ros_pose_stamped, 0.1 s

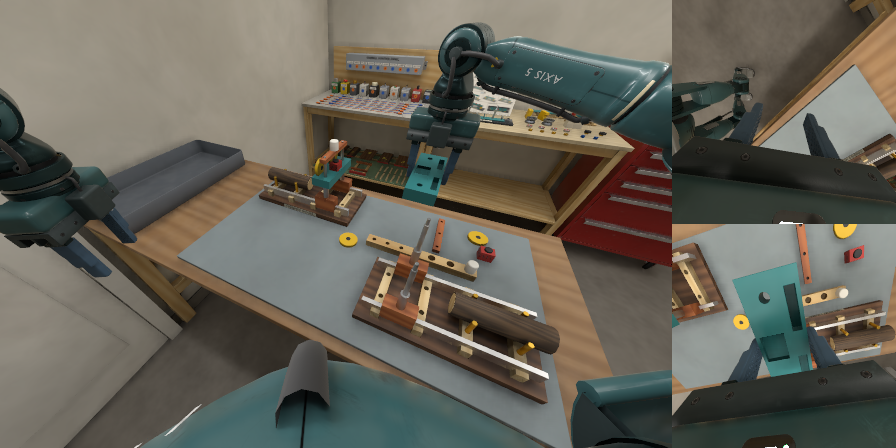R 514 -244 270, 2 -1 -100, -53 -85 0, 60. L 378 319 241, 0 0 -100, 100 -1 0, 58. Base. Camera 112 -8 513, 73 -7 -67, -10 -100 0
right_pose: {position: {x: 0.5136, y: -0.2435, z: 0.2698}, orientation: {x: 0.961, y: -0.277, z: 0.009, w: 0.001}}
right_gripper: {position: 0.0598}
left_pose: {position: {x: 0.3777, y: 0.3193, z: 0.2407}, orientation: {x: -0.711, y: -0.703, z: 0.002, w: 0.000}}
left_gripper: {position: 0.0579}
base: {forward: 0.0000, left: 0.0000, turn_left: 0.000}

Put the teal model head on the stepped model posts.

right_pose: {position: {x: 0.4523, y: -0.2244, z: 0.2758}, orientation: {x: 0.960, y: -0.281, z: 0.004, w: -0.002}}
right_gripper: {position: 0.0498}
left_pose: {position: {x: 0.3776, y: 0.3194, z: 0.2404}, orientation: {x: -0.711, y: -0.703, z: 0.002, w: -0.001}}
base: {forward: -0.0001, left: -0.0003, turn_left: 0.000}
